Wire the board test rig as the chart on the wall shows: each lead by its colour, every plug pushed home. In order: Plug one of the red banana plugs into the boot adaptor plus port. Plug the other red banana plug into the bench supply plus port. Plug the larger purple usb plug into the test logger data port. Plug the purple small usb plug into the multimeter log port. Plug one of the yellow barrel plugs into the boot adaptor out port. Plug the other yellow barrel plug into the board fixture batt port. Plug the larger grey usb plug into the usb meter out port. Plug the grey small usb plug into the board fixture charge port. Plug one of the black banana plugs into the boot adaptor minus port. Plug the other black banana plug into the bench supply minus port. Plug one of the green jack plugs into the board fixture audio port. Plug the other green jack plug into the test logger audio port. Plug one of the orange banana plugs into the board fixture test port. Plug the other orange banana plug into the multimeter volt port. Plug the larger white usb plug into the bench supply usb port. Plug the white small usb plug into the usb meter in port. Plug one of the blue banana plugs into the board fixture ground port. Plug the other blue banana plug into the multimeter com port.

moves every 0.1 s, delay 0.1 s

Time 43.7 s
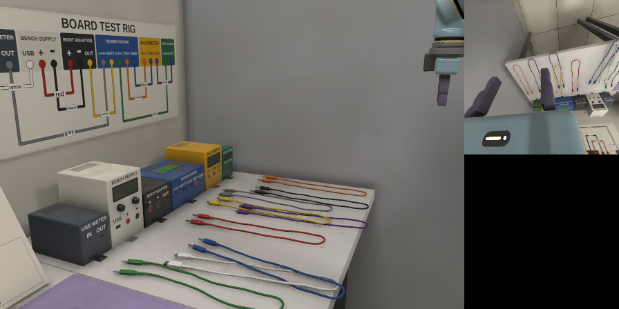C514 R610525462500600500457500410072e608454382

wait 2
R500501501
R500503502501499499500
R500505504501498498500
R500507506501497498500
R500509508502497497500
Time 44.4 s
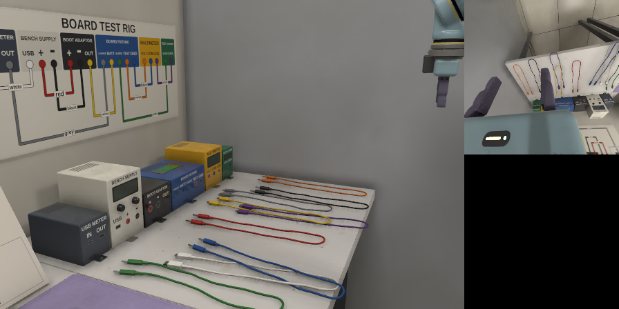C514 R610526462501600500458501409072e608454383

R500510508503497496500
R499511509503496496500e492502507
R499513511503495496500e490503508
R498514513504494495500e490504509
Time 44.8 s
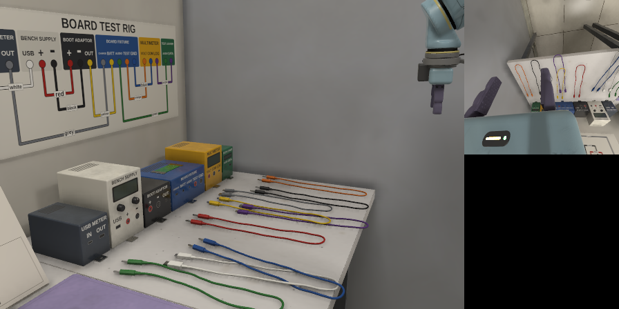C514 R610531467507600505464507407072e605455387

R498515513504493494500e490504509
R497517515505492493500e488504510
R496517516506492493500e487504510
R495517516506491493500e485505510
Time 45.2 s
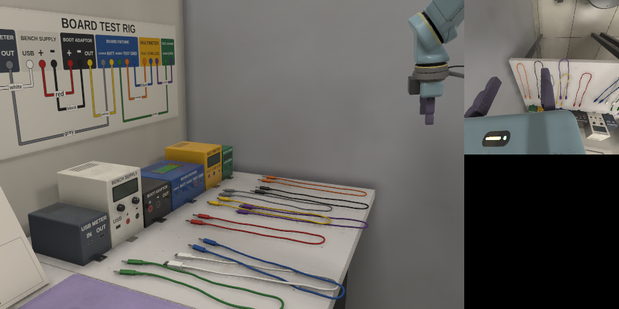C514 R609538473515598512476516404072e600457391

R494517516506490492500e484506509
R492517517507489492500e482507509
R490517518508488492500e480507508
R488516518508487492500e478508507
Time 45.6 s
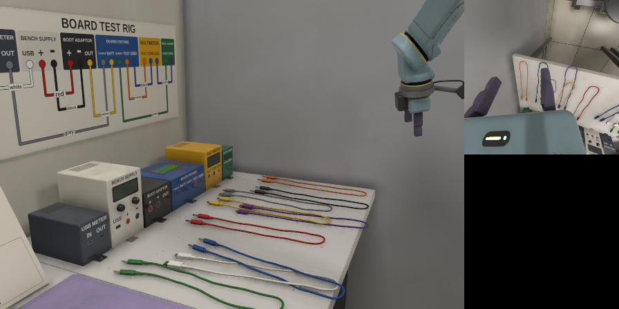C514 R606545480523594525493527404072e592460395

R486515517508486491500e476509506
R484513517509486491500e474509505
R481512516509485491500e473510503
R479511515509484491500e472511501
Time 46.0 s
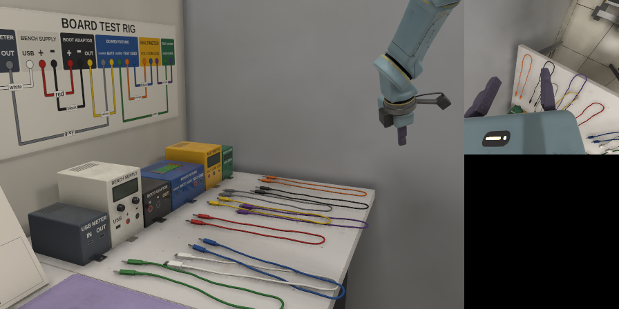C514 R599552488528586542517538409072e581464398

R476509514510482491500e471512499
R473507513510481492500e470512497
R470505511510481492500
R468504509510481492500
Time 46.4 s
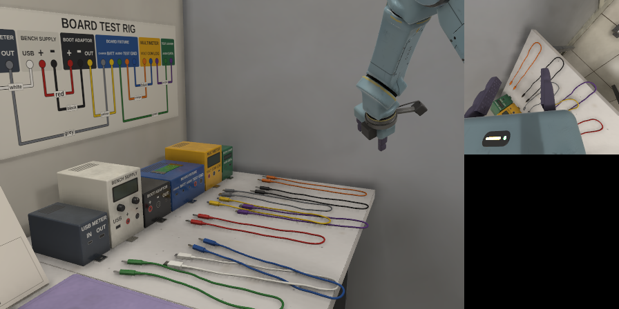C514 R590555493526577558542545422072e571468397

R466502506510480492500
R464500503510479492500
R460498500510479492500
R458497496510479493500
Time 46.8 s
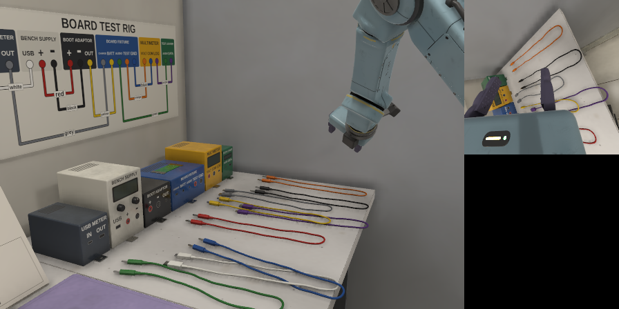C514 R575556496514564575569548446072e558474393

R457496493510478493500
R456495489509477493500e472516478
R456495486509477493500e473517476
R456495482509478493500e475517475
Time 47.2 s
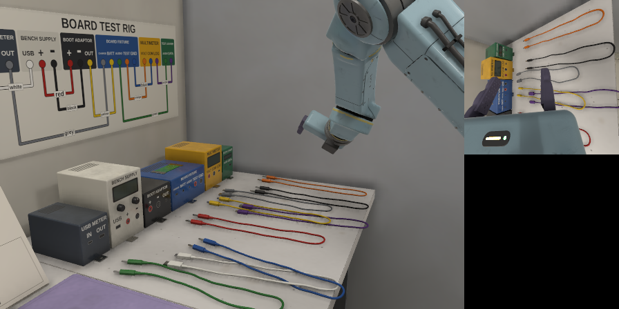C514 R556554493493552585587545479072e545481384

R457494479508478494500e478516474
R457493476508478494500e480516473
R458494473508478494500e482516472
R460494470507479494500e483516471
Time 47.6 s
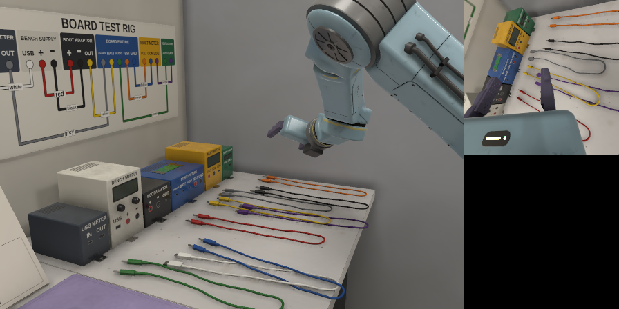C514 R537551484469543585592537515072e536488373

R463495467507479494500e485516471
R465495466507480494500e488515471
R468496466506481495500e490514473
R470496465506481495500e491514473
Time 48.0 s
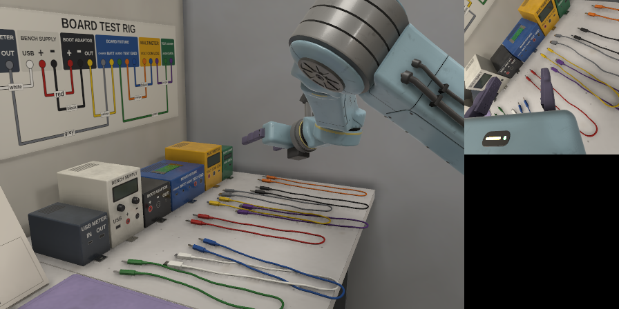C514 R521549470447539576585525546072e529494360

R474497465505483495500e493513474
R477497466504484495500e495512476
R479498467504485496500e496511477
R482499468504486496500e497511479
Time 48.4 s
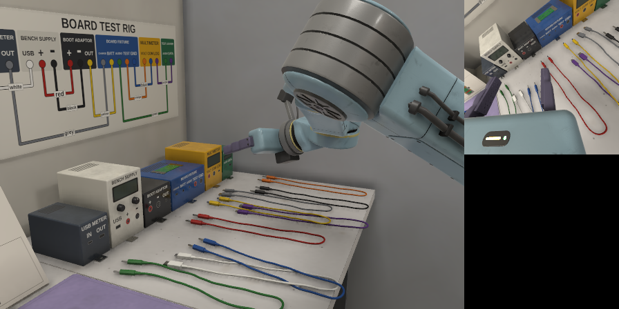C514 R509547455432538562571515569072e526500348

R485499470504487496500e498510481
R488499473504488496500e499509483
R489499476503489497500e500507486
R491499479502491498500e500506487
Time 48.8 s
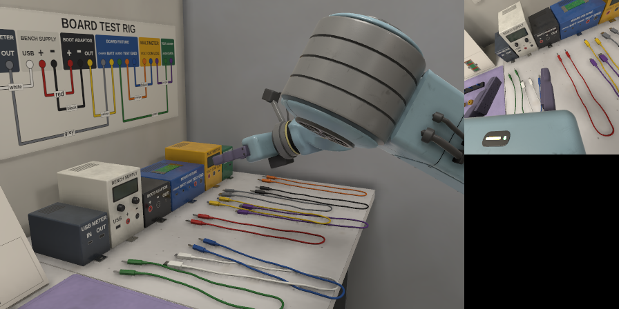C514 R502547440422539549555505584072e525505338

R493500482502493498500e500506488
R495501484502494498500e500505490
R497500489502495498500e500503493
R497500493501497499500e500502496
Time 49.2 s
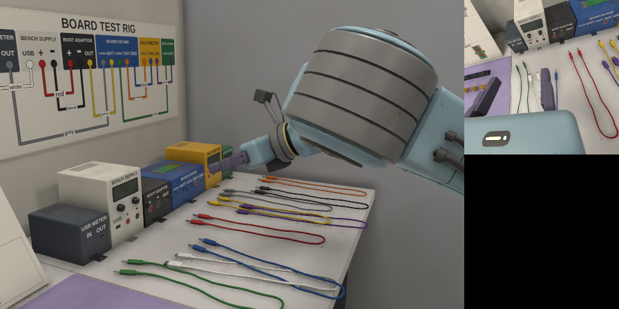C514 R499547433419540542547501589072e525507334

R498500496e501501498
R499500498500499500500e500500499
hold
hold
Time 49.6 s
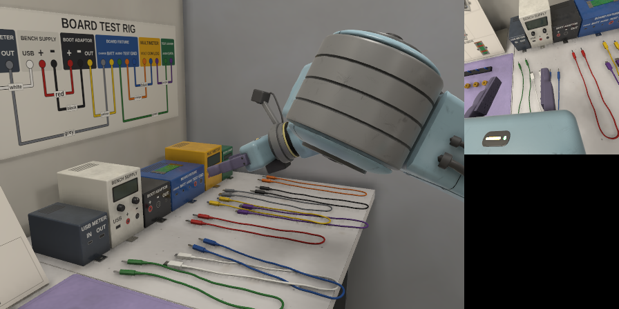C514 R498547431418541540544500590072e525508332

hold
B500499500
B500492500
B500479500
B500465500
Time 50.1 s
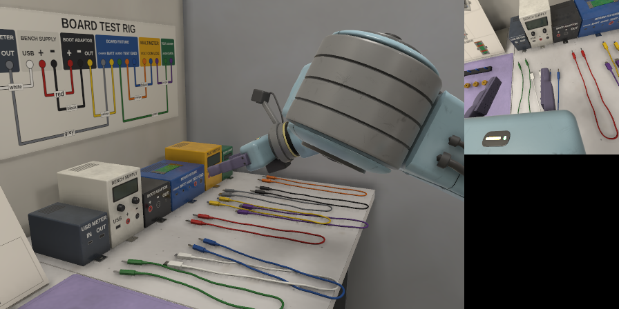C514 R499547433418541540544500590072e527508336

B500454499
B500446499
B500442500
B500442500
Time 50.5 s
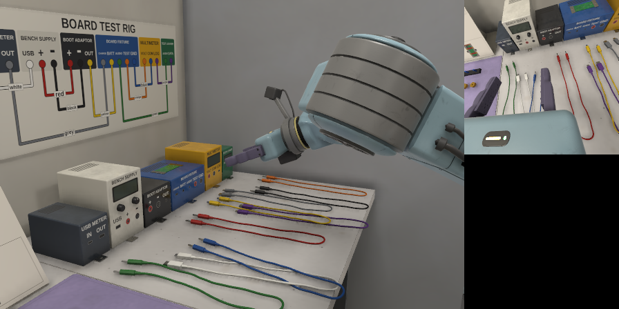C514 R508547452418541540544500590072e536508356

B500444500
B500451499
B500461499
B500473500
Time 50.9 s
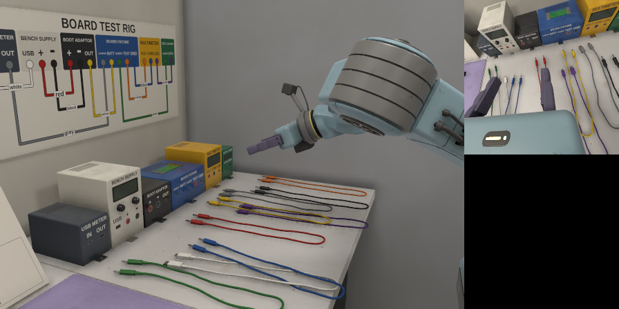C514 R519547473418541540544500590072e546508376

B500487500
hold
hold
hold
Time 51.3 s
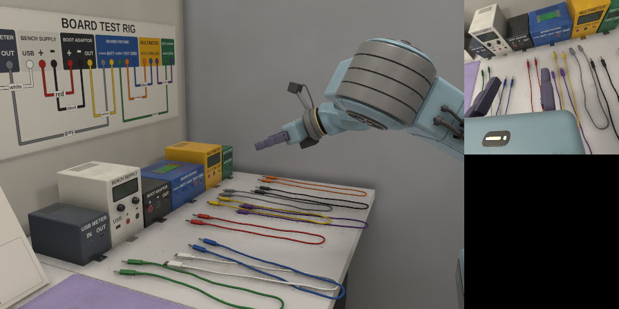C514 R521547477418541540544500590072e547508379

hold
hold
R494507498499499497460
R487516496498499494460
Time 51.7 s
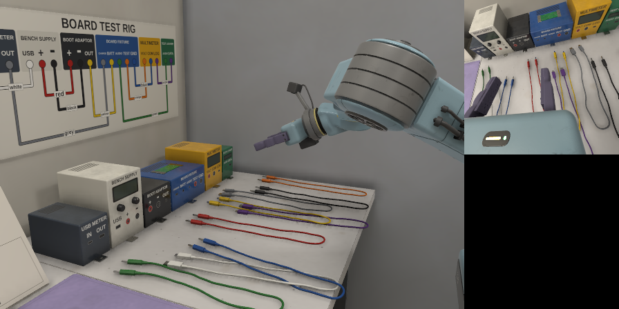C514 R521547477418541540544500590072e547508379

R479524494497499493460
R475529492496499492460
R471534491496498490472
R469538490496498490500e491529494
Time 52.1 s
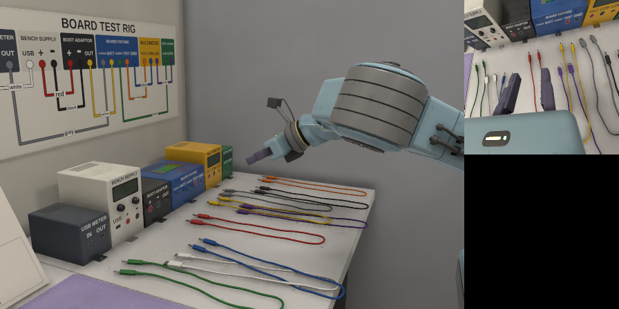C514 R509560474424554535541499591021e544517376

R468539490495498490500e491530495
R469537490495498490500
R472533493496499491500
R478525496497499493500
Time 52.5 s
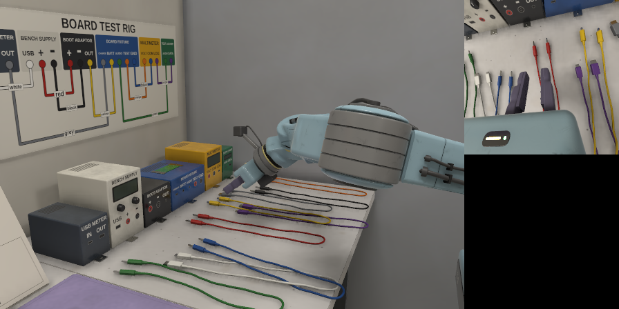C514 R496576470432567529539500592021e540529375

R486516499498499495500
R492509501
R497504500
R499501500
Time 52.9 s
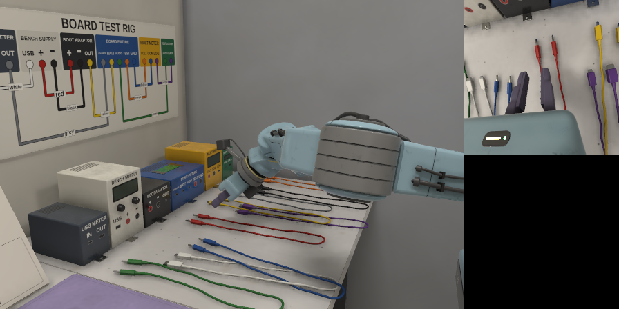C514 R492581470435571527538500592021e539532377

hold
hold
hold
R493508503
R485516506
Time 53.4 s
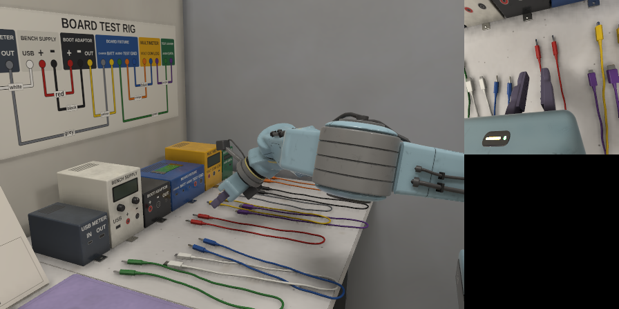C514 R491581470434570527538500592021e539532377

R481521508
R483520507500499500500e494520510
R484520506
R487519505
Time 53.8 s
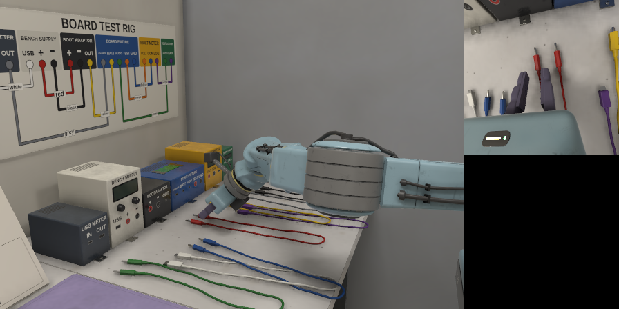C514 R484590473435571527538500593021e537539381

R491514503
R495508502
R498504501
hold
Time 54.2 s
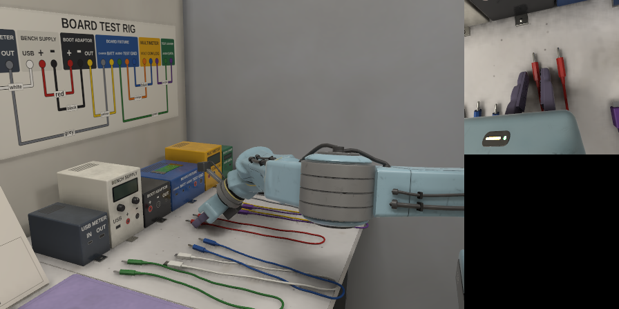C514 R480595474434570527537500593021e535544384

hold
R500501501
R500499501500500499479
hold
hold
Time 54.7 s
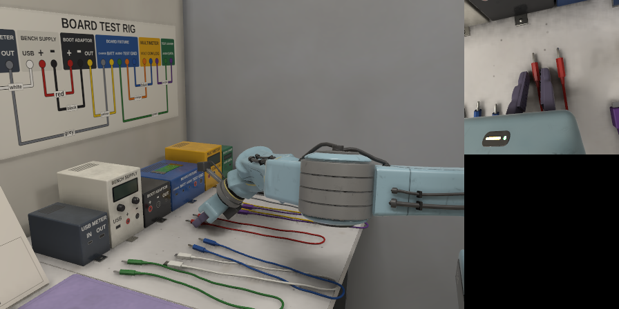C514 R480595475435571526537500593016e535543384

hold
hold
hold
hold
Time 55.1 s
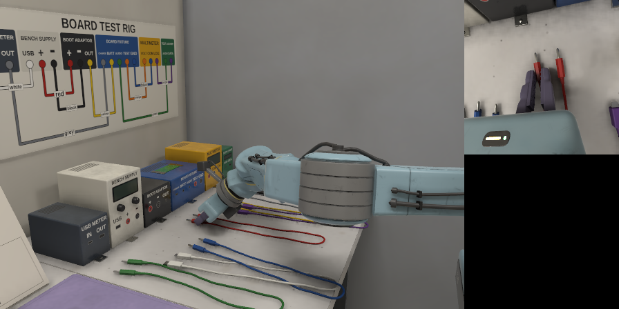C514 R480595475435571527537500593009e535543384

hold
R500491500
R499481499
R497471497500501500500e503484496
R494468495500502500500e504484493
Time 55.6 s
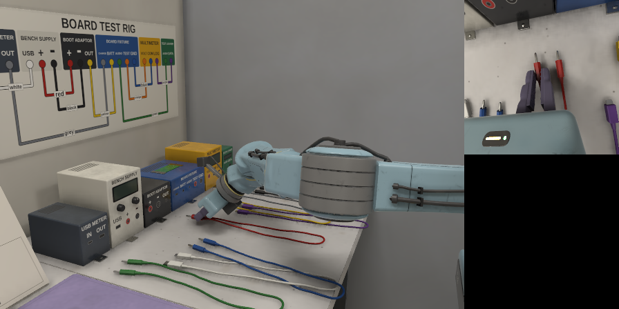C514 R480589474435571527538500593009e536539383

R485473488500503500500
R477484482500503500500
R472499482500503500500
R474510488
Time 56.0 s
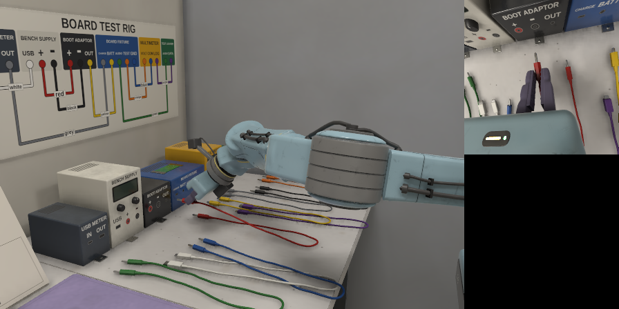C514 R474580470436571529541500591009e538535380

R481514494500501500500
R489512499500501500500
R495507501
R497504501
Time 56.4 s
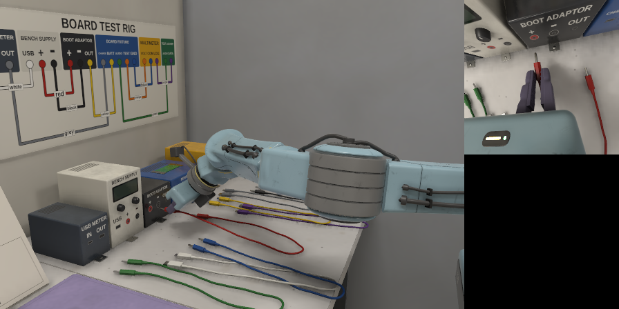C514 R465585466437571531543500590009e537540380

R499501501
hold
hold
hold
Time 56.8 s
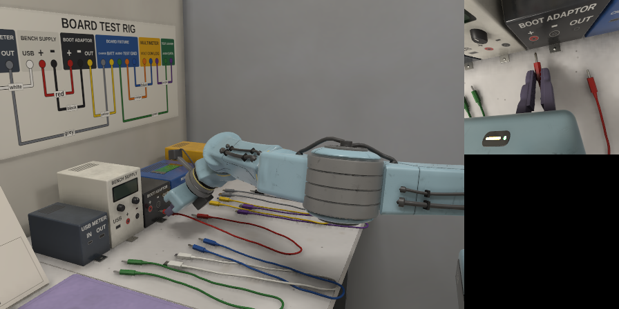C514 R465586467437571530543500590009e537541380

hold
R496500503500501500500
R491500505
R491500506
R493500504e498506506
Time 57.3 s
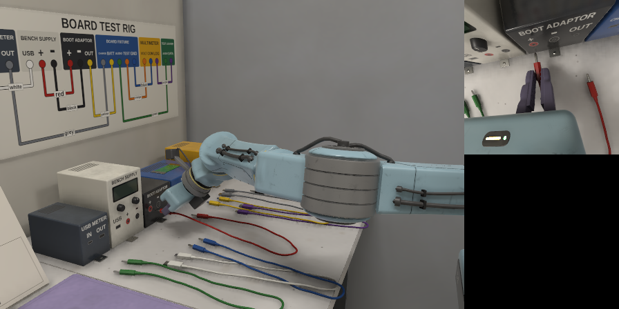C514 R462586468437571531544500590009e536541382

R493500503
R492500503
R493500504
R492500504
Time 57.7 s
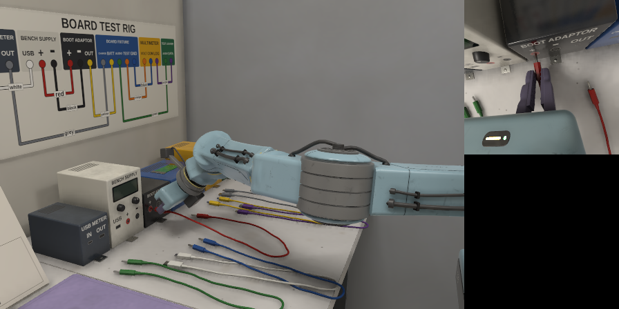C514 R459586470437571531544500590009e535543385

R491500505
R490500505
R491500505
R490500505
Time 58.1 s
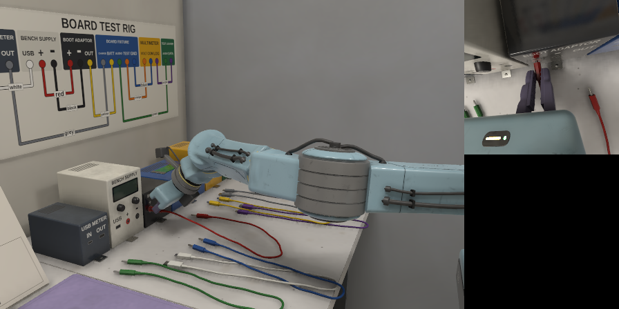C514 R456586471438572530544500590009e535543389

hold
hold
R499501500500500500500
hold
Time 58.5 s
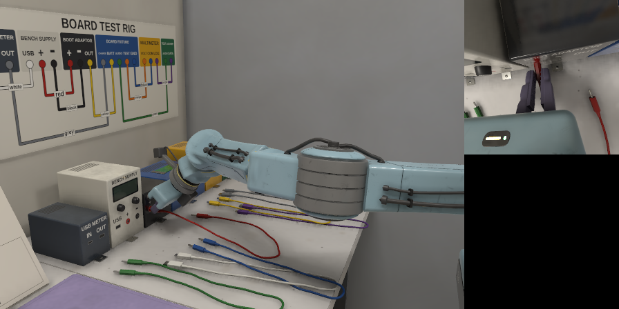C514 R456586471438572530543500590009e534543390

hold
R499501501
R500500500
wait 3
R500500500500500500510
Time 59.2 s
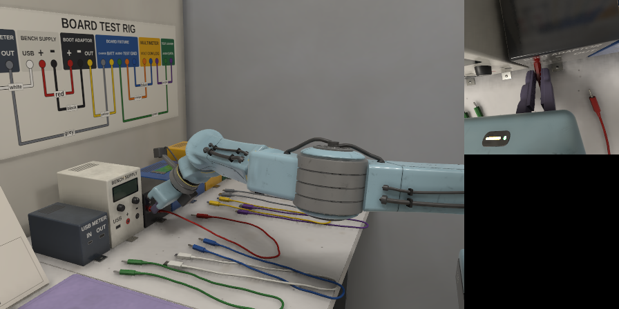C514 R456586471438572530544500590009e535543389

R500500500500500500508
hold
hold
hold
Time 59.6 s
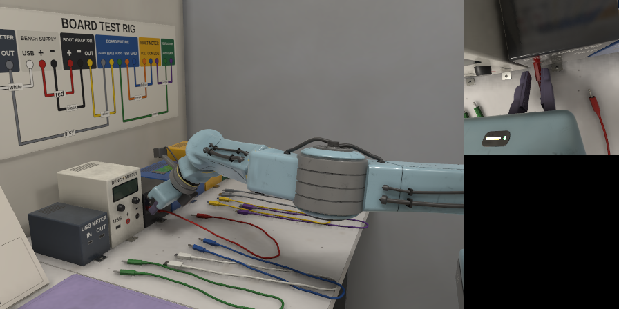C514 R456586471438572530544500590017e535543389

R502497499500500501500
R505491498501500502500
R513484498
R524481497500498500503
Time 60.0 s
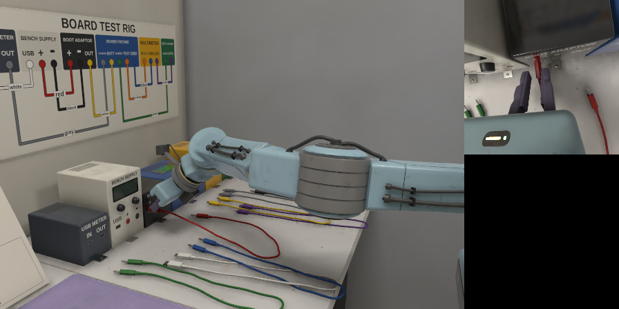C514 R458583471437571531544500590018e535542388

R532484500499497500500
R536492504500496500500
R537498508500496500500e503490496
R538500511500496500500
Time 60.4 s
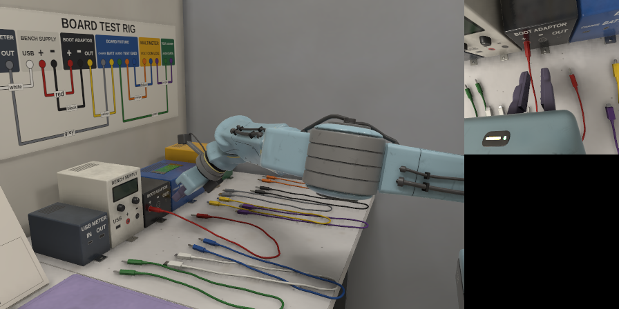C514 R472578471435571528539500592021e537533383

R538502512500496500500
R537502512500496500500
R535503511500497499500
R532505511500497499500
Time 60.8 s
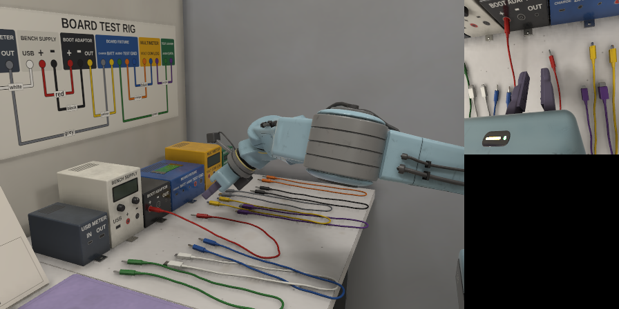C514 R488578476433570524533500594020e538529385

R521506509e498500510
R509507507499499500500
R501506503
R499502501
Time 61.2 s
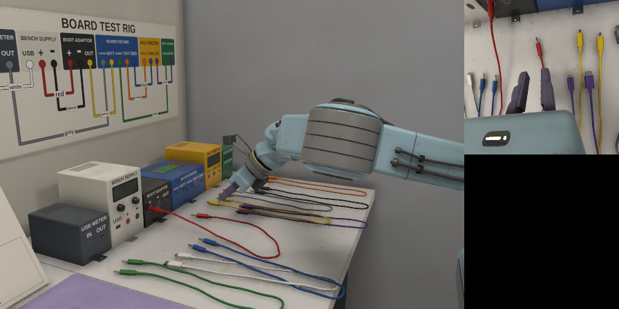C514 R496581479433571522531500595020e537528389

hold
hold
hold
R491508504500499500500
R482516507500498500500
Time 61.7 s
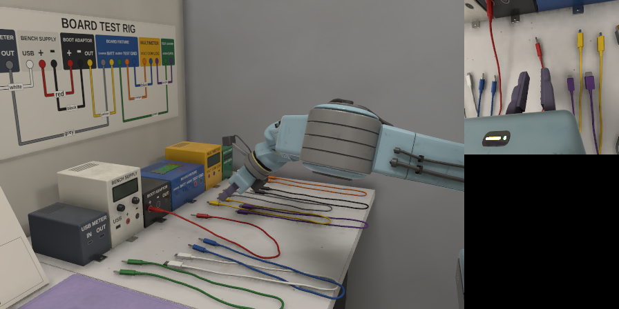C514 R495581480433571522531500595020e537528389

R478520509500497500500
R480519507500497500500
R483520506500497500500
R486519504500497500500
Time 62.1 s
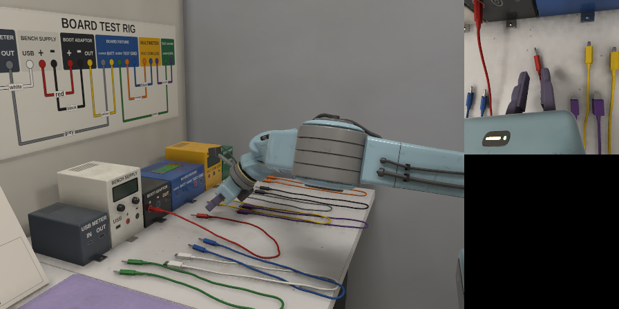C514 R486590483432571519527500596020e535534395

R491513503
R495508501e498512502
R498504500e499507500
hold
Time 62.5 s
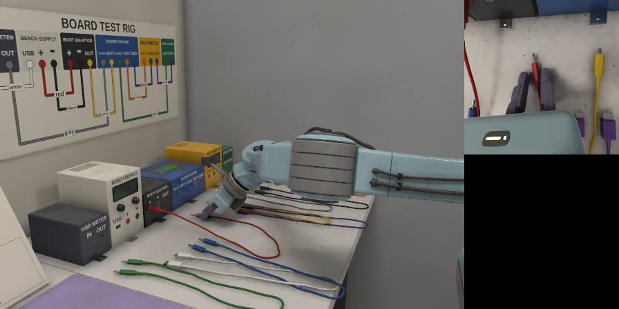C514 R482595484432571517525500597021e534540398

hold
hold
R500500500500500500479
hold
hold
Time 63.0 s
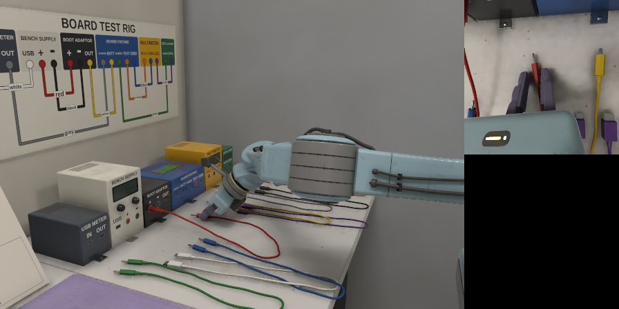C514 R483595484432571517525500597017e534540398

hold
hold
hold
hold
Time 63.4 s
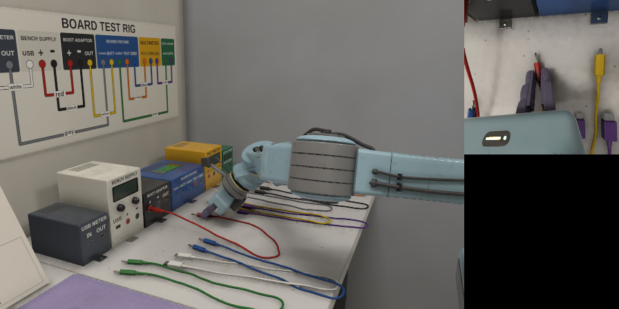C514 R483595484432571517525500597009e534540398

hold
R500491500
R500481499
R498471496
R494467490
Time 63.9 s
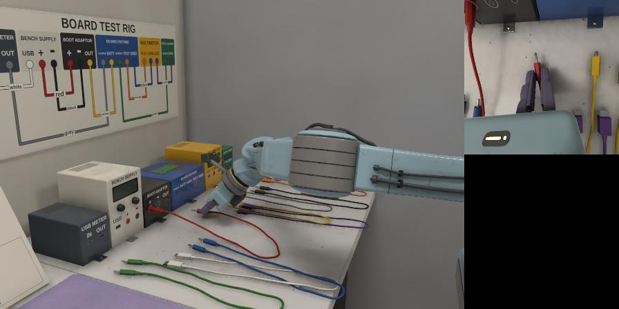C514 R483591484432571517525500597009e534537398

R485473476501503500500e505489475
R477484463501505500500e506499462
R472493455500506500500e507505458
R472497455500507500500e508509459
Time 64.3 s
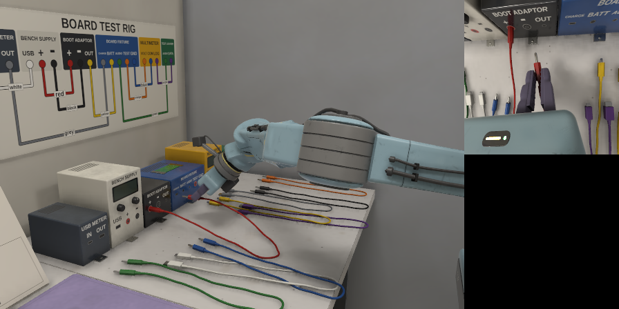C514 R475580472433571521529500596009e537532383

R472500454500506500500e508512463
R472502456500506500500
R474506466500506500500
R477512477500505500500
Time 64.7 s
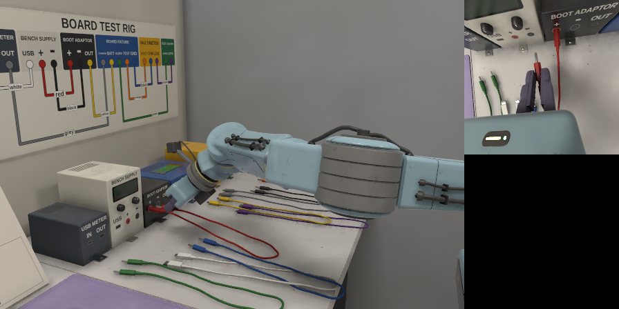C514 R464580455435571526538500593009e540536372

R484513489500504501500
R490511496
R495508500500501500500
R497505501
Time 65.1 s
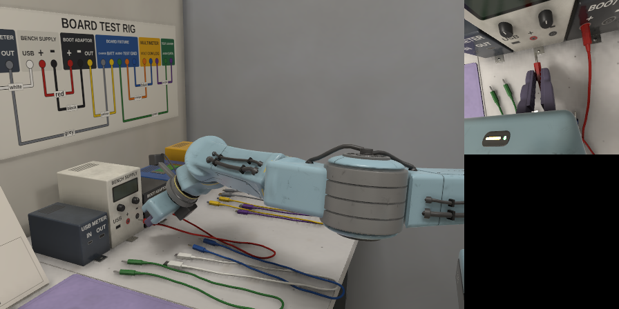C514 R457585449436571530543500590009e540541370

hold
hold
hold
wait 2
R496500503
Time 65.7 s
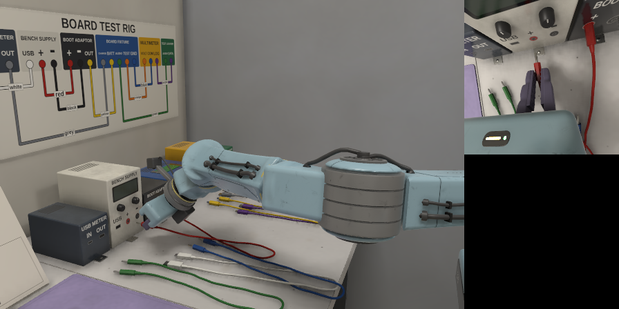C514 R456586449437571531543500590009e540542370

R491500505
R491501505
R492500503500499500500
R493500503
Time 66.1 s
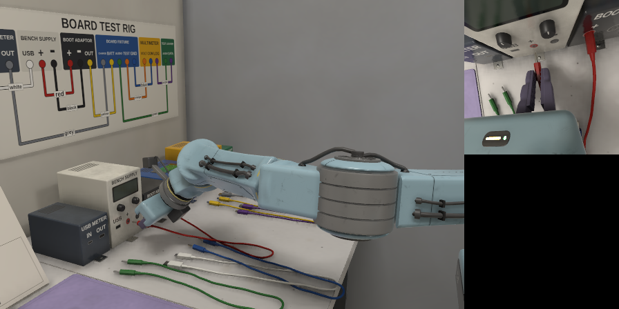C514 R453586451437571530543500590009e538543374

R493500504
R492500504
R492500504
R491500505
